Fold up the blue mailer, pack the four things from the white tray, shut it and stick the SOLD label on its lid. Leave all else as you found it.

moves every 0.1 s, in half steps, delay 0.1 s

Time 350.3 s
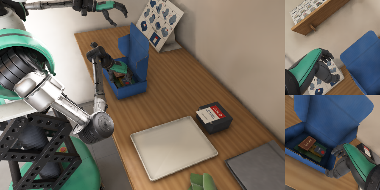C544 R479675455499600508590498543060t515509625i521584626m504584625r487585622l473587610e467648360 L479626522565575511426566488060t515490625i521416625m504415625r488415621l473416611e345618526

R542482410498498501500 L570500431504498473500
R549470420496496501500 L565504436506498479500
R555452437494494502500 L561508442505500484500
R560434457494492502500 L556514448502500487500
R558422479494490502500 L545528458501500489500e542544448
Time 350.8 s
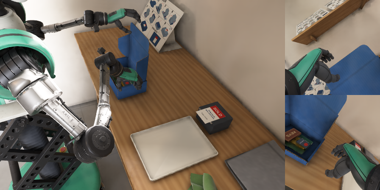C544 R492666434498600506589499546060t515509625i521584626m504584625r487585622l473587610e470637337 L497626504579560513440580490060t515490625i521416626m504415625r488415621l473416611e364643513

R558418491494490502500 L529542467503500491500
R556416498492490501500 L506550479503500489500
R555414501492490501500 L485550486502500487500
R555414501494488500500 L468540485502500487500
R552420499494490502500 L460536482501500485500l499498499
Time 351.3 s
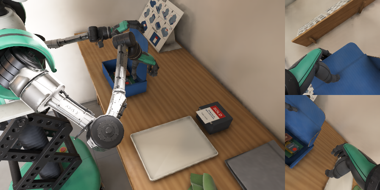C544 R508643432496600499584504555060t515509625i521584626m504584625r487585622l473587610e478628339 L500636497585551514450586492060t515490625i521416626m504415625r488415621l473413610e367656497

R534452499496494501500 L468546485500498487500l499501499
R513484502 L480560492499498490500l499506501
L491574497496500495500i500503500l498507501
L498586501494500500500i500506500l498508501
L503566501l498508500
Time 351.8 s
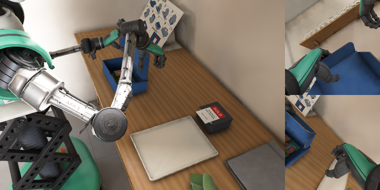C544 R513634431496600497581505558060t515509625i521584626m504584625r487585622l473587610e482623344 L492646493590542516459591496061t515490625i521414626m504415625r488415621l473412609e357664479

L497552499l497501498
L497552499i500507500m501504500l500498500
L503548501i500507500m501506500
L505536503i500506500m501509500r500504501
Lm500509499
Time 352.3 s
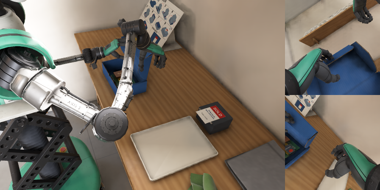C544 R513634431496600497581505558060t515509625i521584626m504584625r487585622l473587610e482623344 L492658493590540515460592494061t515490625i521417625m504411626r487414621l472413609e357666467

Li501500500m500509499
Li500497500m500509499
R500500500 L501504502498500501500r500501499
hold
Rt500505500i500496500m500494500r500494500l500496500 L496490499499500503500t500496500i500507500r500505500l500506500
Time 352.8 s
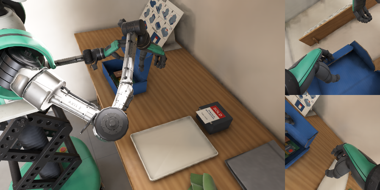C544 R513635432496600497581505558060t515509625i521584626m504584625r487585622l473587610e482623344 L492658493590540515461592494060t515490625i521417625m505415625r487416622l472413609e357666466

Rt500510500i500490500m500489500r500489500l500490500 L482464496498500507500t500490500i500512500m499511500r500510500l500511500
Rt500511500i500489500m500488500r500488500l499490500 L465442503497500511500t500489500i500512500m499512500r500512500l500511500
Rt500501500i500499500m500499500r500495500 L454434520497500516500t500489500i500505500m499498500r500505500l500505500
Rt501511498i500494499m500497499r500496500l500495500 L447436539494500521500t500496500i500499500m500494500r500505500l500505500
Rt500501500i500496500m500497500l500500499 L443438557494500527500t500496500i500498500
